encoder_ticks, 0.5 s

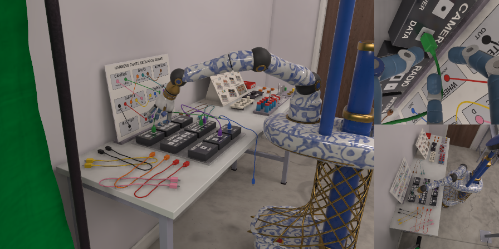R joints -66 63 -48 62 25 44 30, 625 409 907, 53 -4 -85, 85 7 53, 32, tips 0 -25 147, 20 12 146, -22 9 146. Torso joints 508. Base. Camera -192 1474 1375, 49 -80 -34, -85 -52 0
1294,2767,1501,2756,2329,2547,2385,32,0,-25,147,20,12,146,-22,9,146,508,0,0,2048

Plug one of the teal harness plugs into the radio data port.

1445,2757,1575,2466,2352,2901,2359,32,0,-25,147,20,11,146,-21,12,146,509,0,0,2048
